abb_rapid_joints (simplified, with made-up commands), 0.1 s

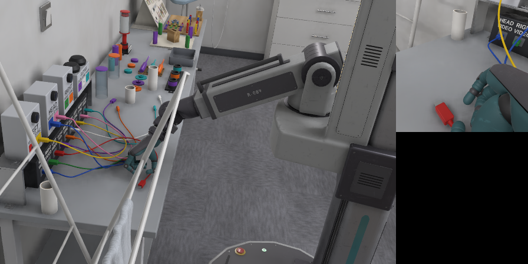R joints -9 62 17 55 -48 -48, 513 223 20, -27 41 -87, 83 55 1, 11, tips 17 26 104, 17 69 106, 6 36 87, -9 31 78, -18 32 70. Torso joints 701. Base. Camera 52 1366 874, 22 -85 -48, -95 -30 10
MoveAbsJ [-8.8,61.7,16.6,55.1,-48.1,-48.2], v10, fine, tool0;
g_MoveTo 11.3;
Set_thumb [17.0,26.5,104.1];
Set_index [17.3,69.2,105.5];
Set_middle [6.3,36.3,86.5];
Set_ring [-8.7,31.1,78.2];
Set_little [-18.2,32.3,69.8];
Set_torso [701.5];
Set_base [0.0,0.0,0.0];

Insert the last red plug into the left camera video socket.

MoveAbsJ [-10.7,60.6,13.9,56.0,-46.9,-48.9], v150, fine, tool0;
g_MoveTo 12.0;
Set_thumb [17.1,26.0,104.1];
Set_index [16.7,69.6,105.5];
Set_middle [6.3,36.4,86.7];
Set_ring [-8.7,30.8,77.1];
Set_little [-18.0,32.5,70.4];
